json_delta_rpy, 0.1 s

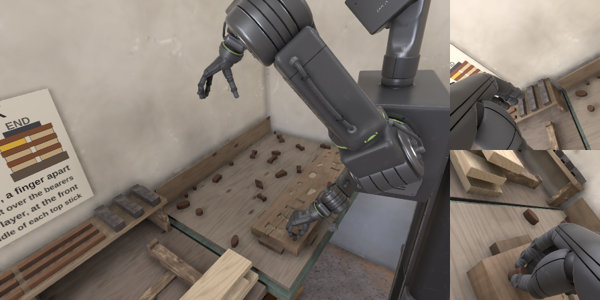R 268 -29 80, 13 -1 -99, 96 25 13, 6, tips 14 34 104, 18 54 106, 4 51 106, -9 34 55, -18 33 50. L 485 6 608, 0 0 -100, -100 0 0, 81, tips 13 10 103, 18 -89 104, 3 -90 105, -11 -90 102, -24 -88 86. Base. Camera 124 681 837, 42 -77 -47, -90 -42 -11

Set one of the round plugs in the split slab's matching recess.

{"right": {"position": {"x": -1.3, "y": 0.7, "z": -0.9}, "grip": 0.00}}
